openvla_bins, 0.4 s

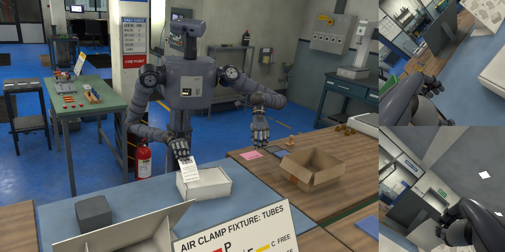R -14 151 1316, 28 79 -55, 25 -62 -75, 0, tips 15 43 124, 21 54 125, 3 54 125, -12 49 121, -27 51 109. L 313 82 1377, -6 94 33, -3 -33 94, 60, tips 15 -9 124, 21 -84 125, 4 -85 125, -13 -84 122, -27 -87 110. Base. Camera 851, 6 -91 -41

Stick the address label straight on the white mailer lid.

175 130 148 103 133 123 0 128 128 128 128 128 128 128 128 128 128 128 128 128 128 128 128 128 128 128 128 128 159 128 128 128 128 128 128 128 128 128 128 128 128 128 128 128 128 128 128
